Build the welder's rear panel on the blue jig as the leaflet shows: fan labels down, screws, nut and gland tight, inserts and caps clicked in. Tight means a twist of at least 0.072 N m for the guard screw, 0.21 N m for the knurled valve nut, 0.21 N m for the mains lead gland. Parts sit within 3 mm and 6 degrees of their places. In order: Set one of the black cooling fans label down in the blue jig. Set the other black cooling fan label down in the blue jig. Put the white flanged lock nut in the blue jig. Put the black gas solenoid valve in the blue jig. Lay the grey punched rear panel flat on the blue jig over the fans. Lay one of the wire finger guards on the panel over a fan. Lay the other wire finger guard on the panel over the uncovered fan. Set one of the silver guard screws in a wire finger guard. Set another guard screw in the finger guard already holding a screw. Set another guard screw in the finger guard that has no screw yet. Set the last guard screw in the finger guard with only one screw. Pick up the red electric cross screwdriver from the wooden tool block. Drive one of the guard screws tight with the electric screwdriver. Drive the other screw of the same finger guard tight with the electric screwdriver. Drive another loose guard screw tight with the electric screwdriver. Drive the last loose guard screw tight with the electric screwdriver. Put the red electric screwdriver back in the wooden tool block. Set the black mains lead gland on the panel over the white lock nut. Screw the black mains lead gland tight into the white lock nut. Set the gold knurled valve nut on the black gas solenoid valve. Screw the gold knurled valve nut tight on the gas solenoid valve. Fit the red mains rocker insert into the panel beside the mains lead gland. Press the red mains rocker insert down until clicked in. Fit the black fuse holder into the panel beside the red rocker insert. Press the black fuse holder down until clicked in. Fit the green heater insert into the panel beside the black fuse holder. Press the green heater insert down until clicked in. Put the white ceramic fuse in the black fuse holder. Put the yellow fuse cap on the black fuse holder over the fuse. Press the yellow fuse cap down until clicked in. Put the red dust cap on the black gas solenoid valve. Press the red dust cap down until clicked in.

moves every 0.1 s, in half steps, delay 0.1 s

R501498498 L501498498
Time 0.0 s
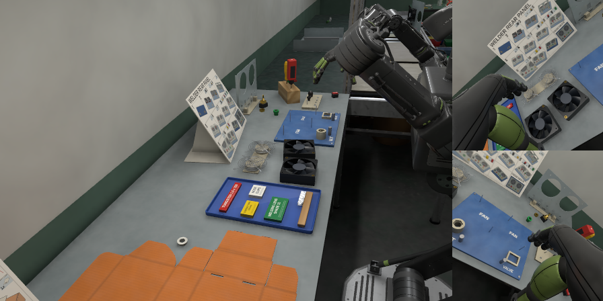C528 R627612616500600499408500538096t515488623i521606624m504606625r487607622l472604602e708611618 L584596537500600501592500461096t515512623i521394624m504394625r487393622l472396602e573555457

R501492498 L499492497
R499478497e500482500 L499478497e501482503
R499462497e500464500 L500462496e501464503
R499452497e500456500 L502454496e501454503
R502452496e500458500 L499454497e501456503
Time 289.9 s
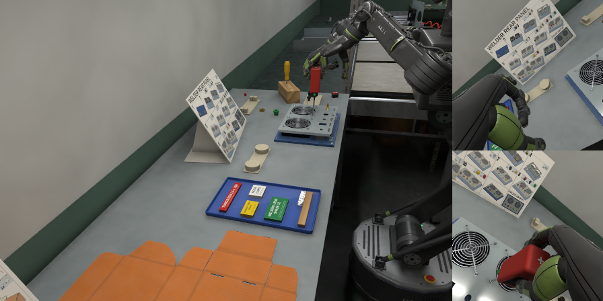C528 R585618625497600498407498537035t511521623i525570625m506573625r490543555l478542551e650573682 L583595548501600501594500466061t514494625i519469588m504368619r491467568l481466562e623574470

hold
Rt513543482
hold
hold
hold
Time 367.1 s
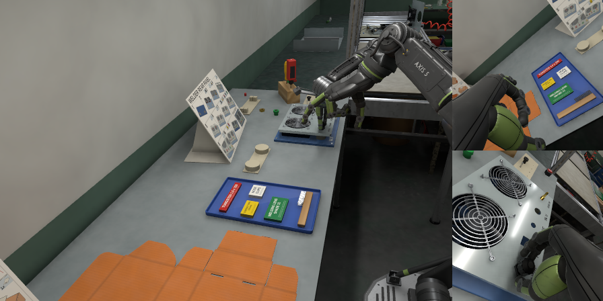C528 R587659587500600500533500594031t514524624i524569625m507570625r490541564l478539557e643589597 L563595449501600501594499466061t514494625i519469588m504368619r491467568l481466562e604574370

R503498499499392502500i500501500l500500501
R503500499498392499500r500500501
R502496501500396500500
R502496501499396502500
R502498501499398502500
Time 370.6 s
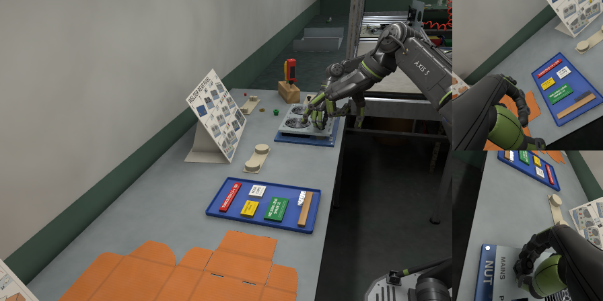C528 R587659587502600500422501438019t514529624i524563625m506563625r490540560l479539554e674596611 L564595449501600501594499466061t514494625i519469588m504368619r491467568l481466562e604573370

R501498498500570500500
R501498498500568500500
R502496496500568500500i499492498r500501498l500501498e504484500
R501496498500568500500
R501498498501574498500
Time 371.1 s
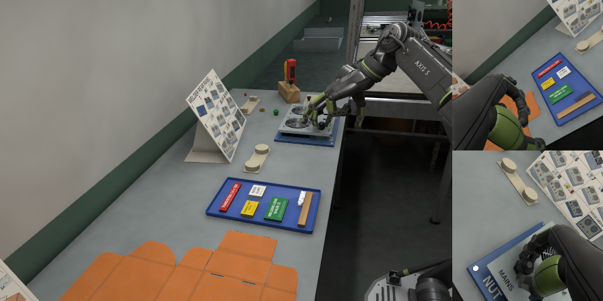C528 R587659587502600499400501497019t514529624i524563625m506563625r490542557l478541552e681592612 L564595449501600500594499466061t514494625i519469588m504368619r491467568l481466562e604573370

R501498498501582498500
R501496498503590499500e449500492
R501498498503598499500
R501498498501606498500
R503498499501608498500e408504471
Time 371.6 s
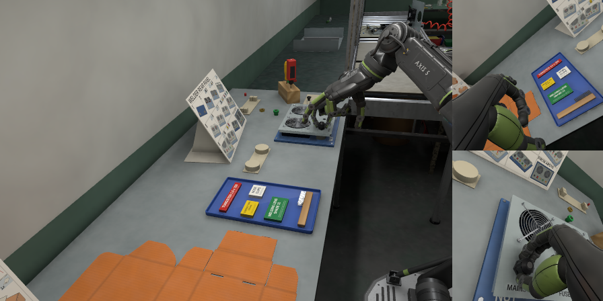C528 R587659587500600498429501571019t514529624i524563625m506563625r490542556l478541551e671592610 L564595449501600500594499466061t514494625i519469588m504368619r491467568l481466562e604573370

R502498501501608498500
R500498500502610496500e406506459
R503498499502608496500t505517495r499501500l500501500
R503498499502606496500e422492453 Le501500498
R503498499502594496500e435472455 Le499498502
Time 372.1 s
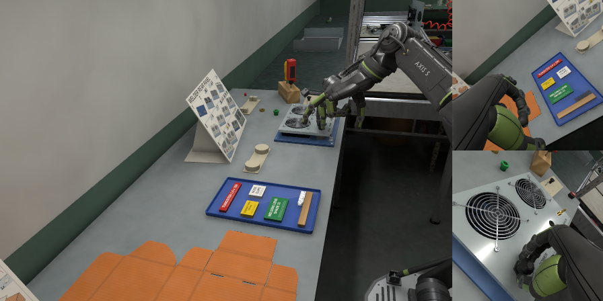C528 R587659587499600499519501598019t514529624i524563625m506563625r490542556l478542551e648594601 L564595449501600501594499466061t514494625i519469588m504368619r491467568l481466562e604573370

R503498499502558496500
hold
hold
hold
R503498499498500499500
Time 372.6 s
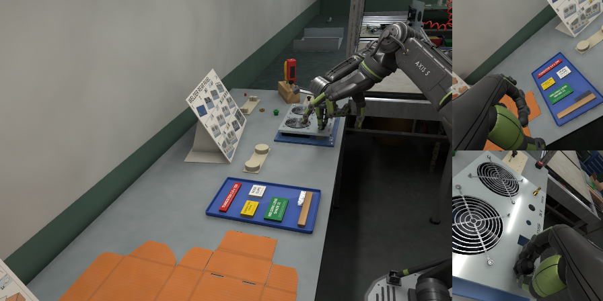C528 R587659587500600500551500586019t514529624i524563625m506563625r489543556l478542551e640591595 L564595449501600501594499466061t514494625i519469588m504368619r491467568l481466562e604573370

hold
hold
hold
Rt503509498i499495499m500496499
Rt500501500i500499500m500499500
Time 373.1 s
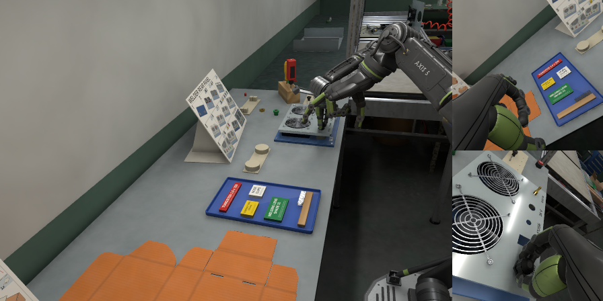C528 R587659587500600500551500586019t515529624i524563625m506563625r489543556l478542551e640591595 L564595449501600501594499466061t514494625i519469588m504368619r491467568l481466562e604573370

Rt500498500i500502500m500502500
Rt500496500i500504500m500504500
Rt500495500i500506500m500506500r500499502l500499501
Rt500497500i499505500m500505500l501498503
Rr500498506l501498506
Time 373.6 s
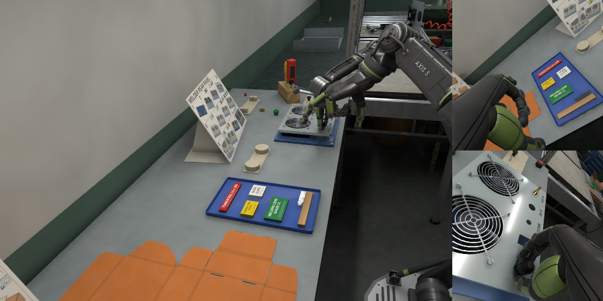C528 R587659587500600500551500586030t514524624i525569626m506569626r490542557l478542552e640591595 L563595449501600501594499466061t514494625i519469588m504368619r491467568l481466562e604573370

Rt501500500r500499504l501499503
Re495490496
R502498501r500500502l500500502
R502498501500480500500l500500502e505478502
R502498501499440502500r500500502
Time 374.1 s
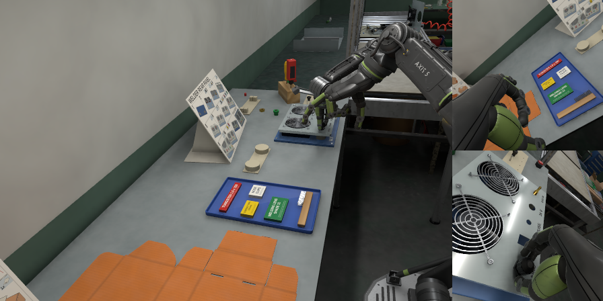C528 R587659587500600500550500587032t515523624i524570626m506571625r490541562l478540557e640590595 L564595449501600501594499466061t514494625i519469588m504368619r491467568l481466562e604574370

R504498502499408502500r500500502l500500502e546472530
R504498502500396500500r500500502
R502496501500394500500r500500502l501500501
R503498499497394501500
R503498499497394501500l501499501
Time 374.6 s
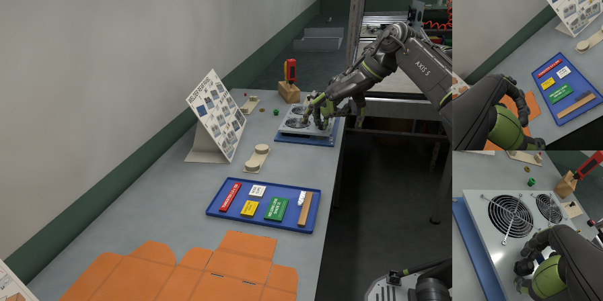C528 R587659587501600499467501594032t515523624i524570626m506571625r490541565l478540559e652584603 L564595449501600501594500466061t514494625i519469588m504368619r491467568l481466562e604573370

R502496501499394502500
R502498501499400502500e583504525
R502498501499406502500
R502498501497414501500
R501498503497426501500
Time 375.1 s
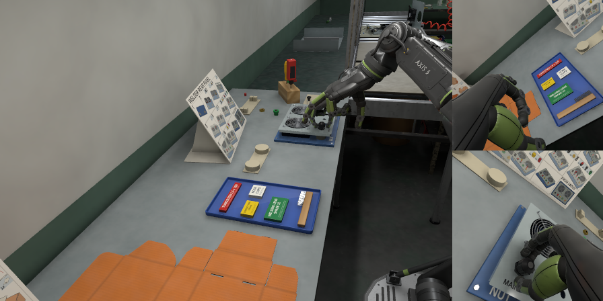C528 R587659587502600500404502529032t515523624i524570626m506571625r490541566l479539560e674585610 L564595449501600501594500466061t514494625i519469588m504368619r491467568l481466562e604573370

R499496502497436501500
R499496502499440502500
R501498503499440502500
R502498501499438502500e499530502
R501498498499438502500e490546502
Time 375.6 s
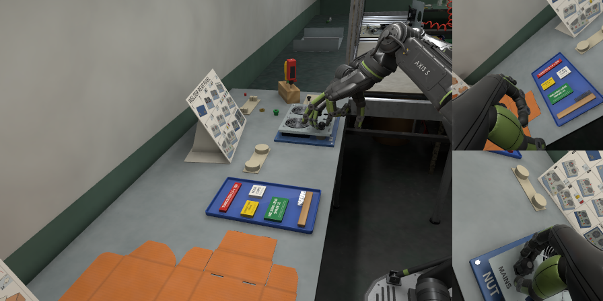C528 R587659587502600499405502470032t515523624i524570626m506571625r490541566l479539560e678586611 L564595449501600501594499466061t514494625i519469588m504368619r491467568l481466562e604573370

R501500498499436502500e482548501
R500498500499422502500e463546494 Le497502501
R503500499500412500500
R502496496497436501500
R502498496499472502500
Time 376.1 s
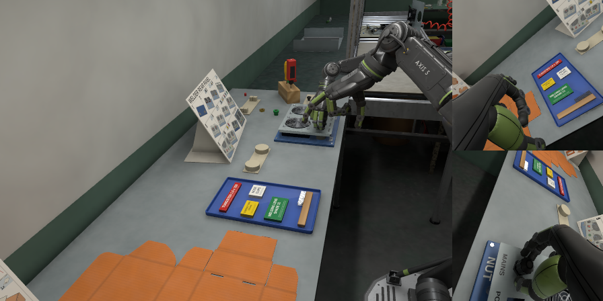C528 R587659587502600500444501417032t515523624i524570626m506571625r490541566l479539560e671597610 L564594449501600501594500466061t514494625i519469588m504368619r491467568l481466562e604574370

hold
hold
hold
R500498500
hold
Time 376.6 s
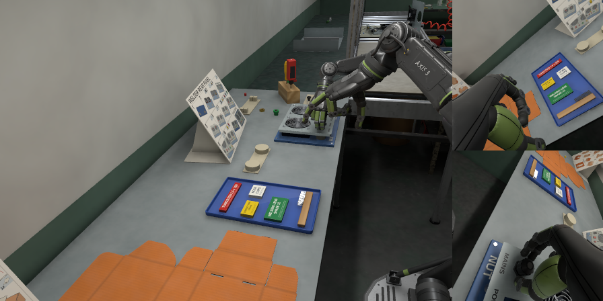C528 R587659587501600500449500414032t515523624i524570626m506571625r490541566l479539560e669598609 L564595449501600501594500466061t514494625i519469588m504368619r491467568l481466562e604574370

R498500499
R500500500
hold
hold
Rt500505500i500494500m500495500
hold
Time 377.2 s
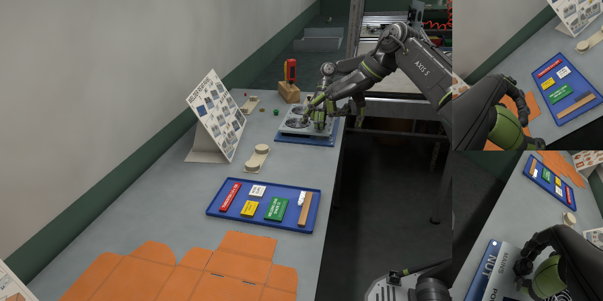C528 R587659587501600500449500414032t515523624i524570626m506571625r490541566l479539560e669598609 L564595449501600501594499466061t514494625i519469588m504368619r491467568l481466562e604574370

Rt500505500i500494500m500495500
Rt500499500i500494500m500494500
Ri500496500
Ri500499500m500494500
Rt500504499i500496499m500499499
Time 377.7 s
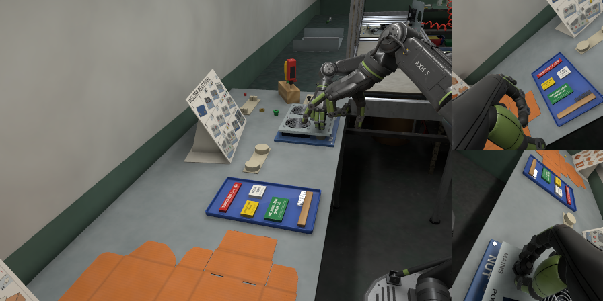C528 R587659587501600500449500414023t515525625i524563626m506562626r490541566l479539560e669598609 L564595449501600501594499466061t514494625i519469588m504368619r491467568l481466562e604574370

Rt501512498i499494498m500497498r500500498l500500498
Rt501515496i499492497m500496497r500500497l501500497
Rt501514497m500495498
Ri499492498m499494498r500500497l501501497
Ri498491498r500500497
R503496499501516498500l500500498
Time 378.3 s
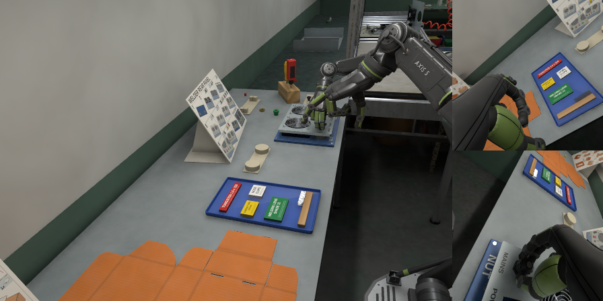C528 R587659587501600500449500414020t515527624i524563626m506562625r490540563l479539557e669598609 L564595449501600501594499466061t514494625i519469588m504368619r491467568l481466562e604574370

R502498501501554498500m500495498r500500497l500500498
R502498501500582500500e551478513
R503496499502584501500t502514496r500501497l500501498
R503498499500574500500t503516496i499490497m500494497l500501498
R503498499500568500500t503517495i498489496m500492497r500501498l500501498
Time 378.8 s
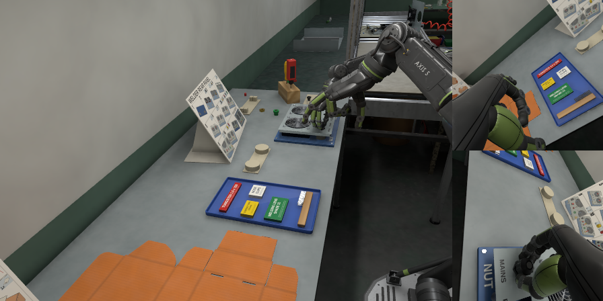C528 R587659587502600500414502448019t514527624i524562626m506562625r490540559l479540553e677594611 L564595449501600501594500466061t514494625i519469588m504368619r491467568l481466562e604574370

R503496499500566500500t504518495r500501498e511484501
R503496499500568500500l500501499
R502498496500568500500r500501499
R502498496501574498500e475498497
R501496498501580498500
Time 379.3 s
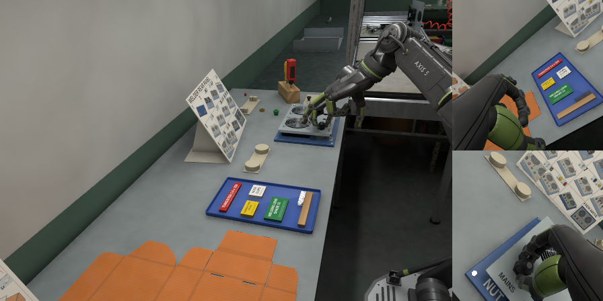C528 R587659588501600499400501508019t513528624i524562626m506561625r490542556l478542551e680592612 L564595449501600500594499466061t514494625i519469588m504368619r491467568l481466562e604574370

R501498498500590500500
R502498496500598500500e428502485
R501498498501606498500
R499498497502608496500e400500468 Le502498501
R499498497502606496500t506518495r500501500
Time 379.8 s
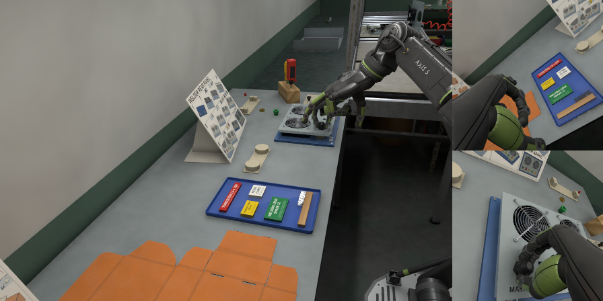C528 R587659588500600498440502580019t513527624i524562626m506561625r490542556l478542551e665592608 L564594449501600500594499466061t514494625i519469588m504368619r491467568l481466562e604573370

R501498498502608496500
R499498497501608498500e419512456
R500498496502606496500e424492454
R500498496502588496500e439478456 Le499498502
R499498497501546498500
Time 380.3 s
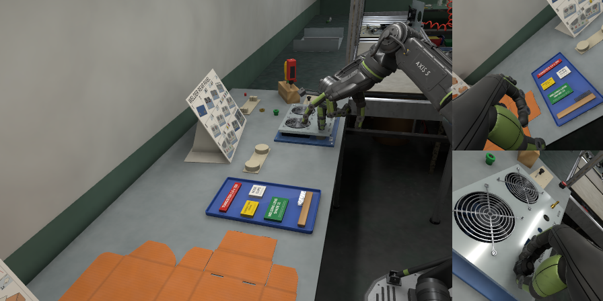C528 R588659587499600500533501594019t514528624i524562626m506561625r490543556l478542551e644594598 L564595449501600501594499466061t514494625i519469588m504368619r491467568l481466562e604573370

hold
R499498497498502499500
R499498497
hold
hold
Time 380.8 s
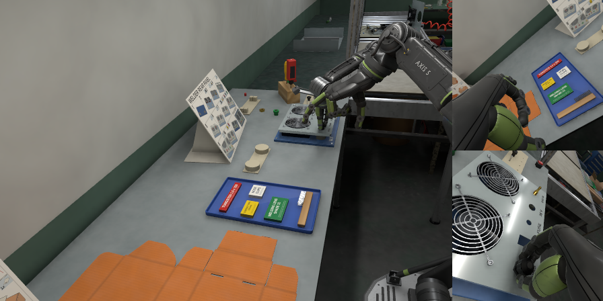C528 R587659587500600500551500586019t514528624i524562626m506562625r490543556l478542551e640592595 L564595449501600501594500466061t514494625i519469588m504368619r491467568l481466562e604573370

hold
Rt507518495
hold
Rt505513497i499493498m500494498
Rt501504499i500498499m500498499e494492495
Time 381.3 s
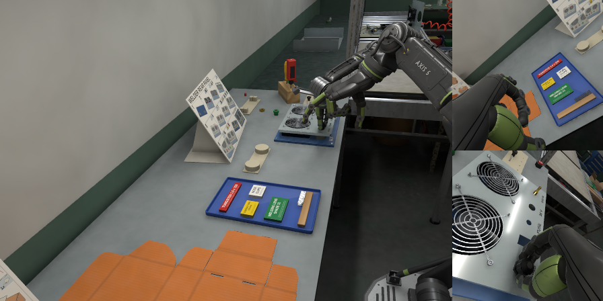C528 R587659587500600500551500586019t514528624i524562626m506562625r490543556l478542551e640592595 L564595449501600501594500466061t514494625i519469588m504368619r491467568l481466562e604573370

Rt499499500i500501500m500501500
R498498499t500496500i500503500m500503500
Rt500494500i499506500m500506500
Rt501494500i499507500m500508500r500498504l500500503
Rt501499500i500505500m500507499r500499504l500499504
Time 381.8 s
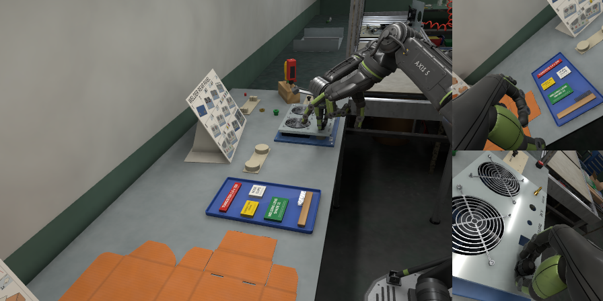C528 R587659587500600500551500586029t514523624i524567626m506567626r490543556l478542551e639590595 L563595449501600501594499466061t514494625i519469588m504368619r491467568l481466562e604573370

Ri500502500m500502500r500498507l501497504
Rm500499500l501498504
R504498500r500499505l500500503e495488496
R504500500500490500500r500500502l500500503e502486501
R502498501500452500500i500499500r500500502e520482514 Le494504504
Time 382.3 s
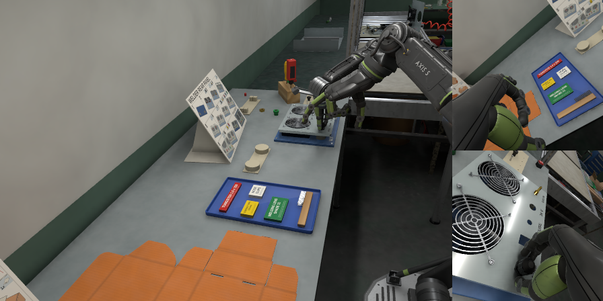C528 R587659587500600500551500586032t514523624i523571626m506570626r490540565l478540558e639590595 L564595449501600501594499466061t514494625i519469588m504368619r491467568l481466562e604573370

R502498501498416499500
R504498502497398501500
R504496502499396502500
R504498502499394502500
R503498499499394502500
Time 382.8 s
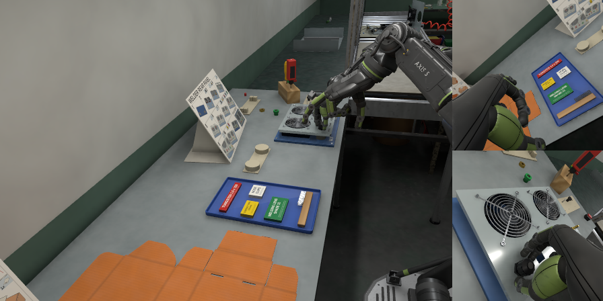C528 R587659587501600499472501596032t514523624i523570626m506570626r490540566l478539559e651586602 L564595449501600501594500466061t514494625i519469588m504368619r491467568l481466562e604574370

R501496498499394502500e589500532
R500496500499396502500
R502496501497404501500
R504498502497412501500e552498511
R502498501497422501500
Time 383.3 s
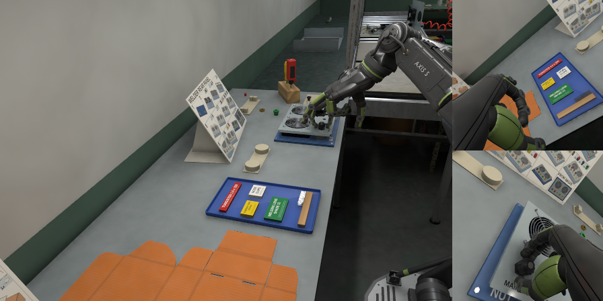C528 R587659587502600499406502534032t515523624i523570626m506570626r490540566l478539559e673587610 L564595449501600501594499466061t514494625i519469588m504368619r491467568l481466562e604574370

R499496502497432503500
R499500502499438502500
R499496502499440502500e502514501
R500496500499438502500e499532502
R502498501499436502500e495542502
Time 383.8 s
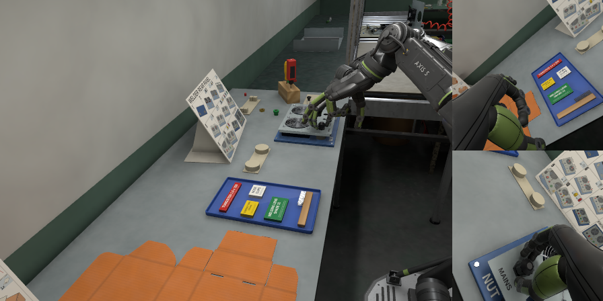C528 R587659587502600499404502474032t514523624i523570626m506570626r490540566l478539559e678586611 L563595449501600501594499466061t514494625i519469588m504368619r491467568l481466562e604574370

R500498500499434502500e481542498 Le499498502
R501498498500424500500e466546493
R501498498500412500500
R502498496499430502500
R502496496499464502500
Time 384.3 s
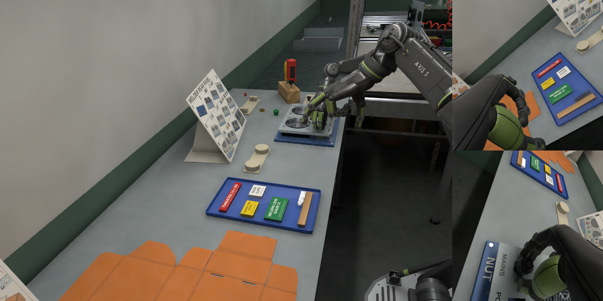C528 R587659587502600500442501419032t514523624i523570626m506570626r490540566l478539559e672598610 L564595449501600500594499466061t514494625i519469588m504368619r491467568l481466562e604575370

R503498499500492500500
hold
hold
hold
Rt500505500i500494500m500495500
hold
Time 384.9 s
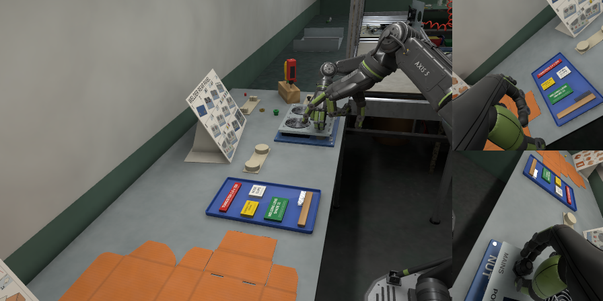C528 R587659587502600499449500414032t515523624i523570626m506570626r490540566l478539559e668599609 L564595449501600501594500466061t514494625i519469588m504368619r491467568l481466562e604574370

Rt500505500i500493500m500494500
Rt500499500i500493500m500494500
Ri500498500m500494500
Ri500499499m500494500
Rt501505499i499494498m500498499
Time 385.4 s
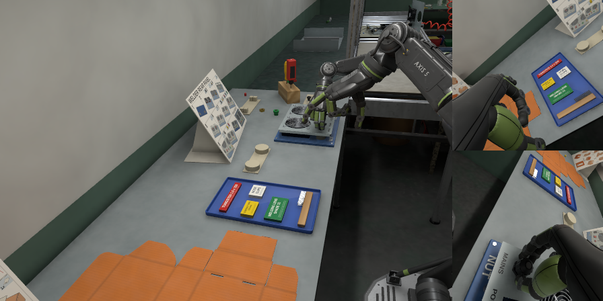C528 R587659587502600500449500414022t514525625i524563627m506562626r490540566l478539559e668598609 L564595449501600501594499466061t514494625i519469588m504368619r491467568l481466562e604574370

Rt501512498i499491498m500497498r500500498l501500499
Rt501515497i499490498m500496497r500500497l501500497
hold
R502498501500508500500m500495497r500500497l501500497
R502498501500544500500r500500497
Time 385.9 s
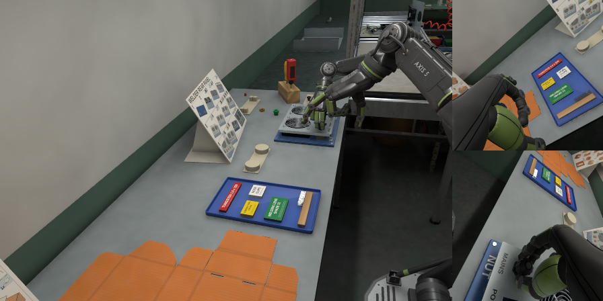C528 R587659587502600500448501414019t514527624i525562626m506561625r490540563l479539557e668598609 L564595449501600501594499466061t514494625i519469588m504368619r491467568l481466562e604574370

R502498501502576501500l500500498
R504498500502582501500t503514496i498491497m499494498r500500497l500500498
R503498499500576500500t504516495i498490496m499493497l500500498e537480506
R503498499500570500500t504518495i497489496m499492497r499500497l500501498
R503498499500568500500r499501498
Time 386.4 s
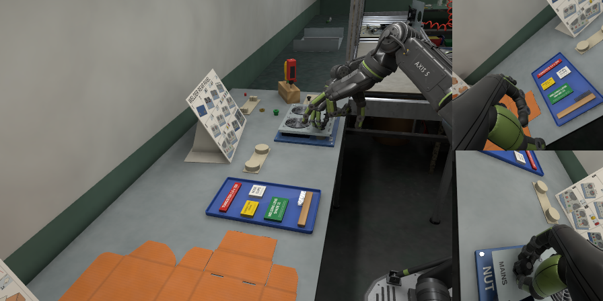C528 R587659587502600499410501457019t513527624i525561626m506561625r491540559l479539553e679595611 L564595449501600501594499466061t514494625i519469588m504368619r491467568l481466562e604574370

R503498497500568500500t505517495m500492497l500501499
R503498497500568500500r500501499l500501499
R502498496501574498500
R502498496501584498500
R502498496500592500500r500501499l500501499
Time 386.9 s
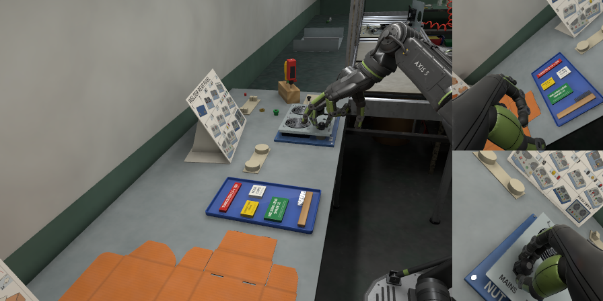C528 R587659588501600499402502519019t514527624i524562626m506561625r490541557l478541551e679594612 L564595449501600500594499466061t514494625i519469588m504368619r491467568l481466562e604574370

R502498496500598500500
R502498496501604498500e410508476
R500500496502606496500r500502499
R500500496502606496500e401510461
R500498496501608498500
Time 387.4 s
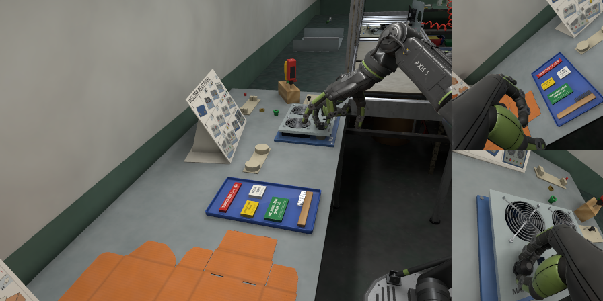C528 R587659588500600499454501589019t514527624i524561626m506561625r490542556l478542551e662597607 L564595449501600500594500466061t514494625i519469588m504368619r491467568l481466562e604574370

R500500496499606497500e413498454
R500502496500606496500e417468451
R500500496502590496500e432458456 Le500500500
R500498496501550498500
R499500497498516499500
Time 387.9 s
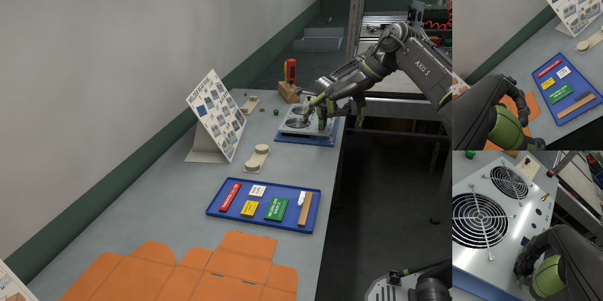C528 R588659588500600500545500589019t513527624i524561626m506561625r490543556l478542550e641593596 L564595449501600501594500466061t514494625i519469588m504368619r491467568l481466562e604574370

hold
Rt506518495
hold
hold
hold
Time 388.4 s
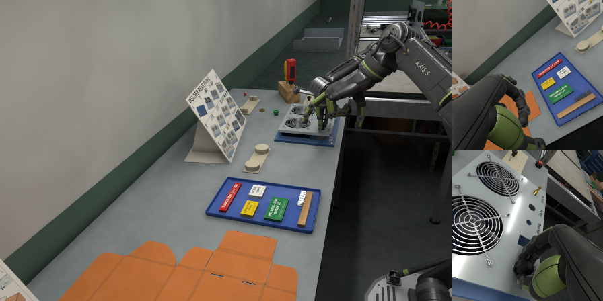C528 R588659587500600500551500586019t513527624i524561626m506561625r490543556l478542550e640593595 L564595449501600501594500466061t514494625i519469588m504368619r491467568l481466562e604574370

hold
Rt505513497i499491498m500494498
Rt502505499i500497499m500498499e497492497
Rt500499500i500501500m500501500
Rt500497500i499503500m500503500
Rt500495500i499505500m500505500
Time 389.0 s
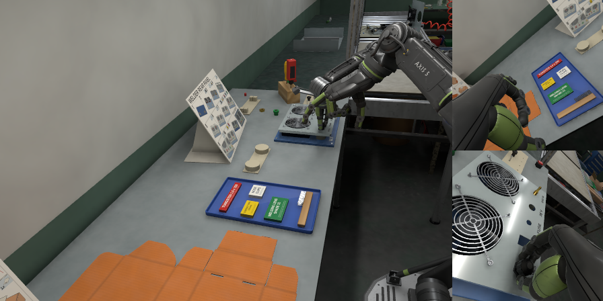C528 R587659587500600500551500586021t513526624i524563626m506563625r490543556l478542550e640592595 L564595449501600501594499466061t514494625i519469588m504368619r491467568l481466562e604574370

Rt501494500i499509499m500508500r500498504l500498504
Rt502499500i500507499m500508499l500499503
Ri500503500m500504500r500498507l501498506
Rm501500500r500499504l501499502
Ri500499500r500500504l500500502e495486496
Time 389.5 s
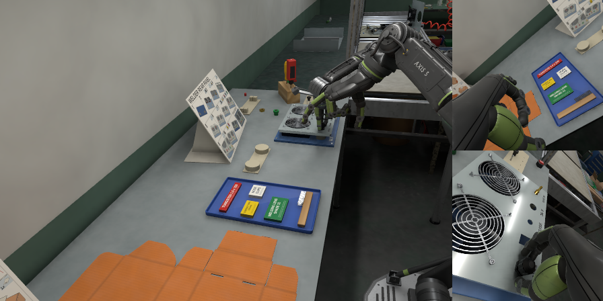C528 R587659587500600500551500586033t515523624i523571626m506572625r490541561l478540555e640592595 L563595449501600501594499466061t514494625i519469588m504368619r491467568l481466562e604574370

R504498502500494500500m500499500r500500502l500500502
R501496503500456500500r500500502
R504498502500416500500r500500502e540478527
R504496502499398502500l500500502
R504496500497394501500r500499501
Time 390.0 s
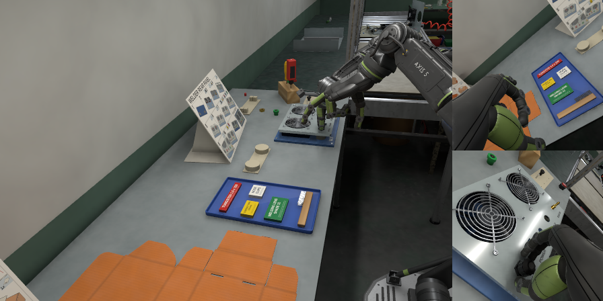C528 R587659587500600500513500599032t515523624i523570625m506570625r490541565l478540558e644588598 L563595449501600501594499466061t514494625i519469588m504368619r491467568l481466562e604574370

R502496501497396501500
R500498500499394502500
R500498500499394502500
R503498499499396502500e587504527
R503498499499404502500
